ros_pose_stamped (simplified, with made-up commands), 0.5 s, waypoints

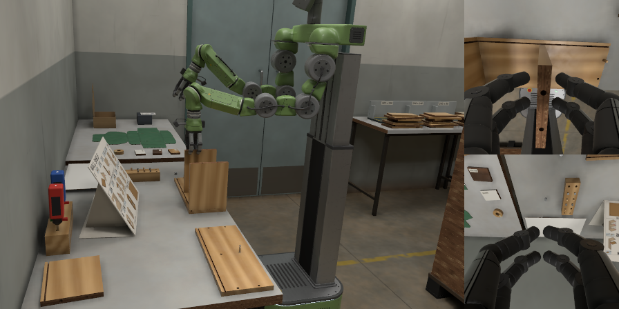R 599 -288 407, 49 -9 -87, 2 100 -9, 3, tips 18 -10 147, 18 10 147, -18 9 147, -18 -9 147. L 577 47 215, -1 -1 -100, 4 -100 1, 31, tips 18 24 145, 18 -22 145, -18 -23 145, -18 22 145. Base. Camera 897 1754 704, -27 -92 -28, -96 27 6
right_pose: {position: {x: 0.5994, y: -0.2884, z: 0.4074}, orientation: {x: -0.003, y: 0.966, z: -0.047, w: 0.253}}
right_gripper: {position: 0.0033}
right_thumb: {thumb_x: 0.0180, thumb_y: -0.0095, thumb_z: 0.1470}
right_index: {index_x: 0.0184, index_y: 0.0098, index_z: 0.1468}
right_middle: {middle_x: -0.0184, middle_y: 0.0092, middle_z: 0.1467}
right_ring: {ring_x: -0.0184, ring_y: -0.0092, ring_z: 0.1465}
left_pose: {position: {x: 0.5773, y: 0.0471, z: 0.2150}, orientation: {x: 1.000, y: 0.019, z: -0.004, w: 0.005}}
left_gripper: {position: 0.0307}
left_thumb: {thumb_x: 0.0181, thumb_y: 0.0242, thumb_z: 0.1450}
left_index: {index_x: 0.0184, index_y: -0.0224, index_z: 0.1446}
left_middle: {middle_x: -0.0184, middle_y: -0.0225, middle_z: 0.1447}
left_ring: {ring_x: -0.0184, ring_y: 0.0220, ring_z: 0.1451}
base: {forward: 0.0000, left: 0.0000, turn_left: 0.000}

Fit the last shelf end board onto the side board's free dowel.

right_pose: {position: {x: 0.5992, y: -0.2884, z: 0.4072}, orientation: {x: -0.003, y: 0.966, z: -0.047, w: 0.254}}
right_thumb: {thumb_x: 0.0180, thumb_y: -0.0093, thumb_z: 0.1470}
right_index: {index_x: 0.0184, index_y: 0.0098, index_z: 0.1469}
right_middle: {middle_x: -0.0184, middle_y: 0.0093, middle_z: 0.1467}
right_ring: {ring_x: -0.0184, ring_y: -0.0090, ring_z: 0.1463}
left_pose: {position: {x: 0.5484, y: 0.1201, z: 0.2537}, orientation: {x: 1.000, y: -0.026, z: -0.002, w: 0.005}}
left_gripper: {position: 0.0397}
left_thumb: {thumb_x: 0.0181, thumb_y: 0.0279, thumb_z: 0.1469}
left_index: {index_x: 0.0184, index_y: -0.0275, index_z: 0.1466}
left_middle: {middle_x: -0.0184, middle_y: -0.0275, middle_z: 0.1467}
left_ring: {ring_x: -0.0184, ring_y: 0.0280, ring_z: 0.1471}
